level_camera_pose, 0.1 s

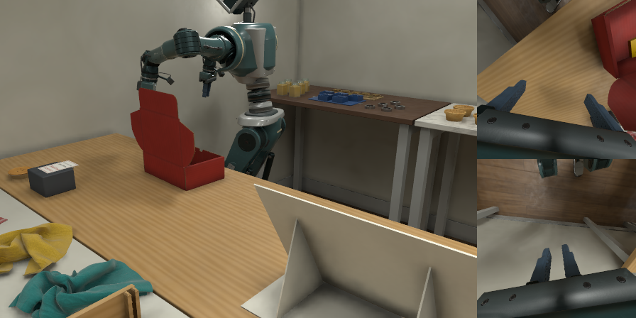R -175 416 2278, -16 98 7, -39 0 -92, 22. L -382 383 1754, -18 98 -2, 4 -1 -100, 109. Base. Camera 586, 0 32 95, 100 1 0
R456604819484598507461500408022 L405596689482598498504499400109 B500500500

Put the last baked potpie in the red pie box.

L404596689483598498504499400109 B547524445
